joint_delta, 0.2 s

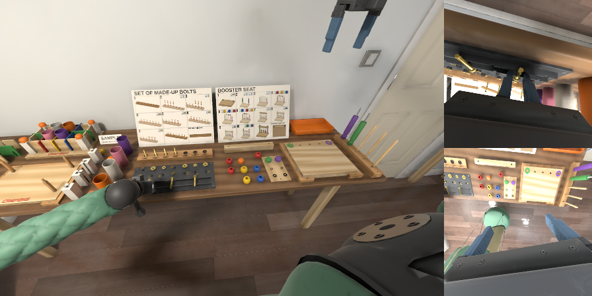R joints 20 119 0 116 124 -96 23, 490 -555 525, 0 0 -100, 0 -100 0, 110. L joints 55 46 -80 128 -160 72 68, 670 77 24, 67 -21 -71, 30 95 0, 22. Torso joints 678. Base. Camera 136 -37 619, 69 -30 -66, -40 -92 0

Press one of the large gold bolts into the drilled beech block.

L498500499499497499500500
